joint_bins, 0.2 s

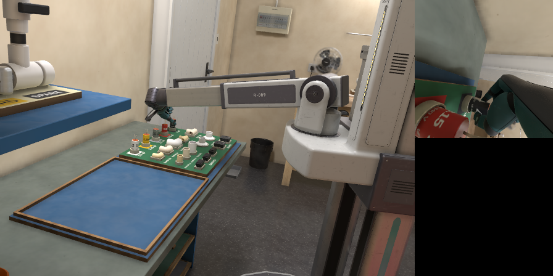R joints 30 77 250 -60 -71 30, 594 -525 873, -67 -37 -65, 50 -87 -2, 5, tips 16 28 121, 15 65 123, 7 32 70, -8 28 65, -17 31 56. Torso joints 678. Base. Camera 383 1162 1337, 2 -95 -30, -99 -5 11

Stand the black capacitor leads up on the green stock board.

128 127 128 128 129 129 0 128 128 128 128 128 128 128 128 128 128 128 128 128 128 128 128 128 128 128
